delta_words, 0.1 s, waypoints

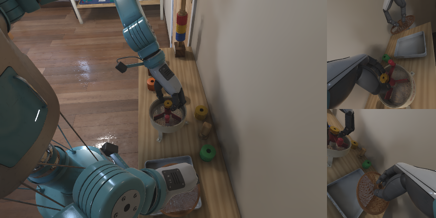R 23 433 87, -1 100 0, 95 1 33, 13, tips 15 32 124, 23 61 125, 6 61 124. L 11 449 345, 0 100 0, -81 0 59, 32, tips 15 -24 124, 23 -70 125, 6 -71 125. Base. Camera 586, -1 81 58, 100 1 0

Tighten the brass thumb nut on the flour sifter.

R right 0 cw 1 close 13t500510497i499494498m501495498 L right 1 up 1 near 1 ccw 49t500500500i501501500m500501500 B500500500
